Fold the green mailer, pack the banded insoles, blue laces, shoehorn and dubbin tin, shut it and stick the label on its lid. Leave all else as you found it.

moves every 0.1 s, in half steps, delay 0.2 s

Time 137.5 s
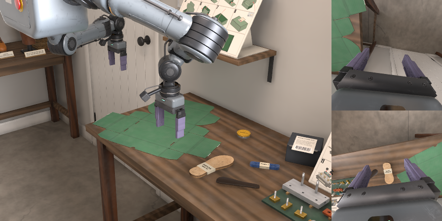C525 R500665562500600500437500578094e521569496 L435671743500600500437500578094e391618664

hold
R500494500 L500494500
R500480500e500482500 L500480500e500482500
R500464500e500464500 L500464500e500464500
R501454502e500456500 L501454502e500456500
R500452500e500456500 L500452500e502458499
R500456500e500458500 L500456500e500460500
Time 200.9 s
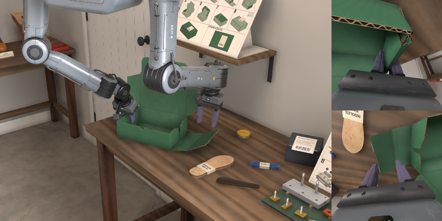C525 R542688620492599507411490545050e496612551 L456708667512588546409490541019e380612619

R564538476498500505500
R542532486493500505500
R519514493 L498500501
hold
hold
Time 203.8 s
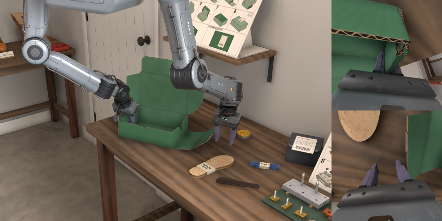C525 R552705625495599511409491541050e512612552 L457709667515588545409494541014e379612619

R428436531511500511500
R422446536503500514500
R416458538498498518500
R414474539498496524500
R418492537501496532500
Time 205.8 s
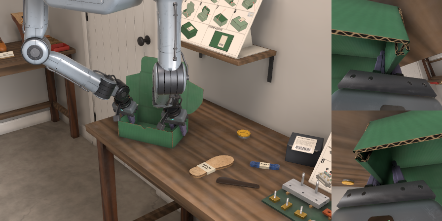C525 R511708642524589539410506543023e500612545 L456709667515588545409494541015e379612619

R505508496498504494490
R501508497499502496492
R501506497
R501504497
hold
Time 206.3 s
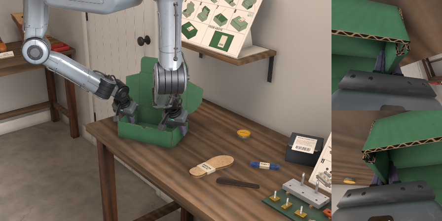C525 R512709642524589539410506542015e501611545 L456709667515588545409494541015e379612619

hold
R501504491495510493500 L502502499503504507500
R498504484495516493500 L504502505503510507500
R493504477495524493500 L508500510503518507500
R489504470495530493500 L512500515504524509500
R487504466495532493500 L515500516504526509500
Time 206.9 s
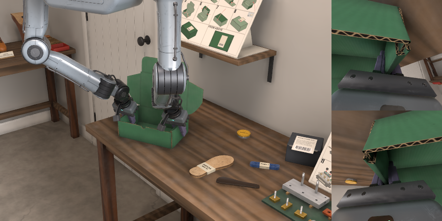C525 R512708640526589538412506547015e498611544 L457709669517588544411494546015e378612621

R488504468496530495500 L516502513503526507500
R490504474496526495500 L512502510505520507500
R494504483493520494500 L507502506505514507500
R496504491 L503500501
R500504494 L499500498
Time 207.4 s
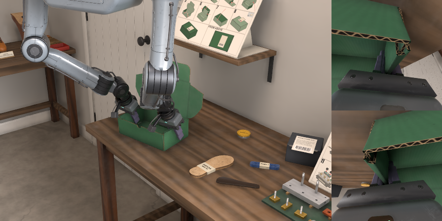C525 R509708633534589531424506565015e492611543 L462709673526588539423494564015e377611627

hold
hold
R502512499494506496507 L497508499505494507508
R503520501 L496516501505488507500
R503528501 L497520499505488507500
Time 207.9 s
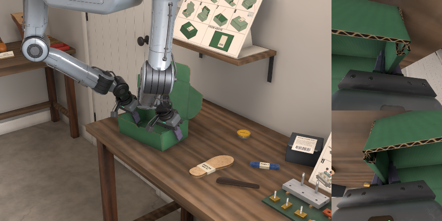C525 R508708632534589531425506566015e491611543 L462709673526588539424494565015e377611627

R503534501 L497526499
R501528502 L497528499
R500524500498504494500 L499526498504496505504
R500524500 L499526498
hold
